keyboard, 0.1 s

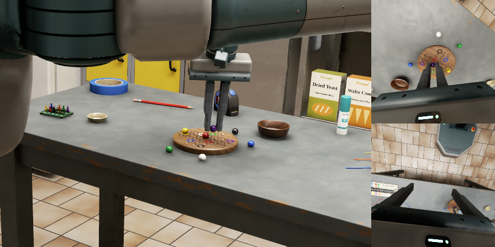R 151 158 995, 0 100 0, -86 0 52, 128. L 82 412 1315, -2 98 21, -100 0 -9, 15. Camera 467, 1 30 95, 100 -5 0

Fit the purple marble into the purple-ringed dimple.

L> d7 w2 e4 x3
